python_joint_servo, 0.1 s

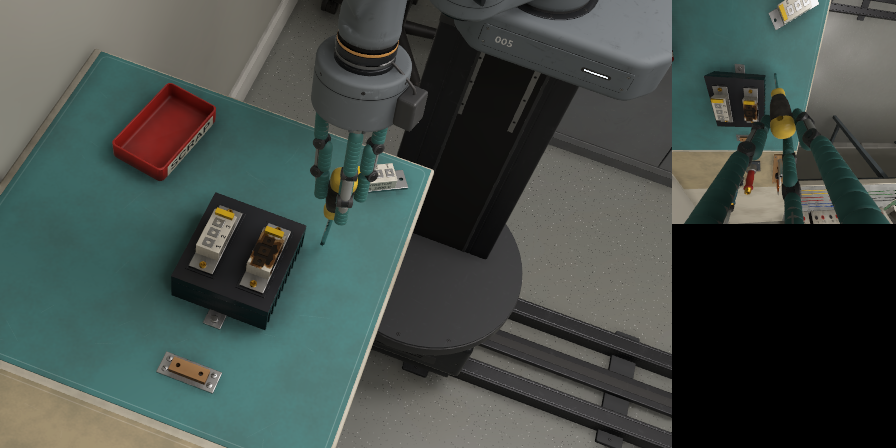R joints 38 -22 8 129 3 40 -85, 486 -145 1033, 19 9 -98, -73 68 -8, 39. Torso joints 813. Base. Camera 1114 -61 1915, -55 -7 -83, -33 93 14
arm.servo_j([0.665, -0.377, 0.135, 2.259, 0.059, 0.703, -1.492])
arm.gripper.move(0.039)
torso.move(0.813)
base.move(0.000, 0.000, 0.000)

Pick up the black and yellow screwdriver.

arm.servo_j([0.658, -0.374, 0.167, 2.251, 0.062, 0.689, -1.484])
arm.gripper.move(0.038)
